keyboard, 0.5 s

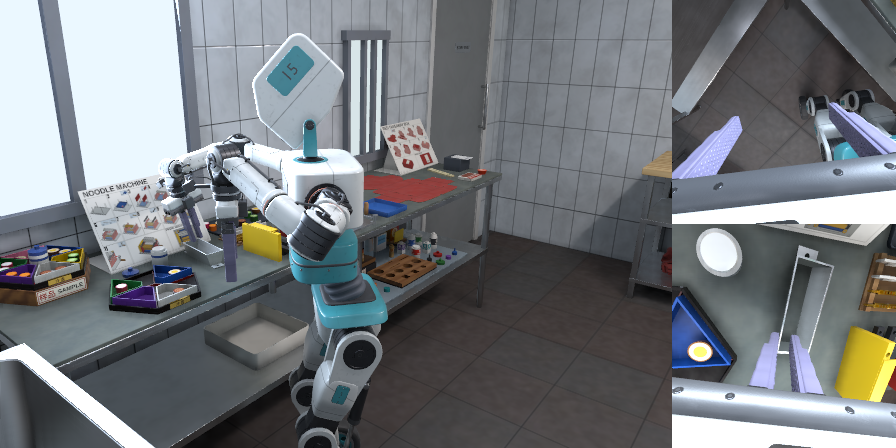R -485 656 1800, 18 97 19, 66 -26 70, 16. L -251 520 1228, 0 100 0, -16 0 99, 128. Base. Camera 1626, 0 32 95, 100 0 0

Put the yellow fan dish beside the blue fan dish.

R> d50 f4 w109 k2 q1 j2
